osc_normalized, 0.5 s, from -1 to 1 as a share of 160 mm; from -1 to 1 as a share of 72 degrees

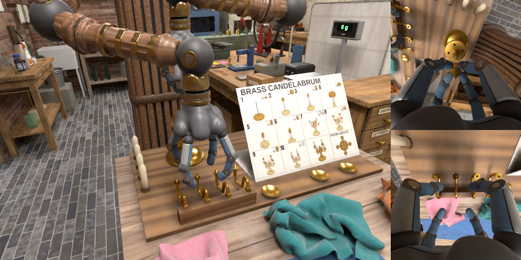R 771 -75 138, 6 0 -100, 71 70 4, 87, tips 0 -54 178, 54 0 179, 0 53 179, -54 0 179. L 501 -35 278, 0 1 -100, -50 -87 0, 24, tips 0 20 179, 22 0 178, 0 -23 179, -22 0 179. Base. Camera 1278 -249 515, -86 27 -44, 32 95 -4

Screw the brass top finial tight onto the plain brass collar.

[0.000, 0.000, 0.000, 0.000, 0.000, 0.000, 0.10, 0.000, 0.000, 0.000, 0.000, 0.000, 0.000, 0.000, 0.000, 0.000, 0.000, 0.000, 0.000, 0.021, -0.080, -0.088, 0.000, 0.003, 0.088, 0.91, 0.000, 0.000, 0.000, 0.000, 0.000, 0.000, 0.000, 0.000, 0.000, 0.000, 0.000, 0.000, 0.000, 0.000, 0.000]
